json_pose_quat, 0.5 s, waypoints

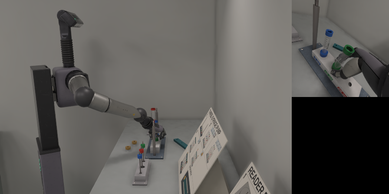R 411 -356 58, 9 40 -91, 98 -21 0, 32, tips 12 17 105, 20 62 105, 5 62 105, -8 34 55. Base. Camera -221 -1709 604, 39 90 -21, 91 -40 -4
{"arm": {"position": [0.411, -0.356, 0.058], "rotation": [0.132, -0.762, -0.613, -0.164], "gripper": 0.032, "thumb": [0.012, 0.017, 0.105], "index": [0.020, 0.062, 0.105], "middle": [0.005, 0.062, 0.105], "ring": [-0.008, 0.034, 0.055]}, "base": [0.000, 0.000, 0.000]}

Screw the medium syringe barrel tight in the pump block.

{"arm": {"position": [0.409, -0.355, 0.058], "gripper": 0.023, "thumb": [0.012, 0.023, 0.105], "index": [0.020, 0.058, 0.105], "middle": [0.005, 0.057, 0.105]}}
